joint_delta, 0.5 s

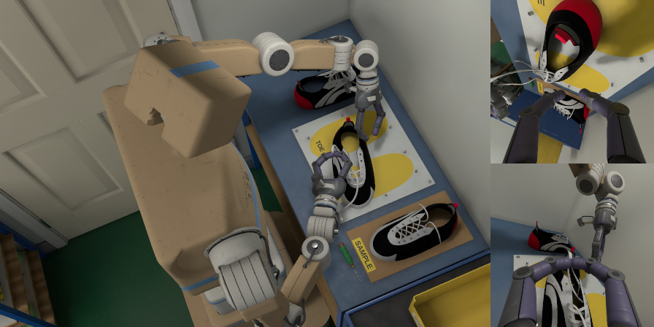R joints 1 11 -41 88 -15 6 73, 371 57 156, 56 83 -8, 78 -49 39, 0, tips 0 -8 130, 0 4 131. L joints 60 -6 27 11 -34 -80 -131, 491 80 123, -16 -55 -82, 90 27 -35, 21, tips 0 19 146, 0 -18 146. Torso joints 620. Base. Camera 51 -580 1660, 5 43 -90, 92 -37 -12

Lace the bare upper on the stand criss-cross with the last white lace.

R503498498496499500496500t500506496i500490494 L499501499500489500510499t500500500i500500500 B500500500
